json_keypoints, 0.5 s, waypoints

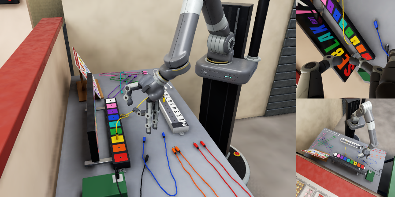R 663 -168 1009, 25 -60 -76, 10 79 -60, 16, tips 0 -21 158, 30 124 157, 0 19 161, -30 125 157. Base. Camera 1370 367 1535, -74 -47 -48, -53 85 -1
{"arm": {"points": [633.2, -95.2, 1099.8, 661.3, -182.0, 1019.9, 665.0, -153.4, 998.2], "thumb": [0.0, -20.5, 158.0], "index": [30.3, 124.1, 157.3], "middle": [0.0, 18.8, 160.5], "ring": [-30.3, 124.9, 156.8]}, "base": [0.0, 0.0, 0.000]}

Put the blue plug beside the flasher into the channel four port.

{"arm": {"points": [623.4, -72.4, 1107.5, 617.8, -152.1, 1016.2, 642.1, -129.5, 1002.0], "thumb": [0.0, -20.4, 158.1], "middle": [0.0, 18.4, 160.5], "ring": [-30.3, 124.9, 156.9]}, "base": [0.4, 0.0, 0.000]}
